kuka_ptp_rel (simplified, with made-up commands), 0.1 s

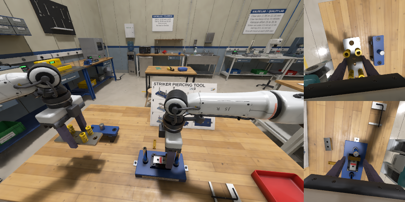R joints 101 19 -99 101 -81 83 -10, 413 -32 91, 0 0 -100, -100 -2 0, 70. L joints 102 69 -88 111 -81 100 -45, 406 334 158, 0 0 -100, 100 2 0, 58. Torso joints 387. Base. Camera 160 10 500, 86 9 -51, 11 -99 0

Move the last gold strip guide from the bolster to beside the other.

R: PTP_REL {A1 -0.80, A2 -0.10, A3 -0.58, A4 0.10, A5 -0.89, A6 -0.72, A7 0.21}
L: PTP_REL {A1 -0.01, A2 -0.05, A3 -0.01, A4 -0.06, A5 -0.01, A6 0.00, A7 -0.02}
L: GRIP(47.6)
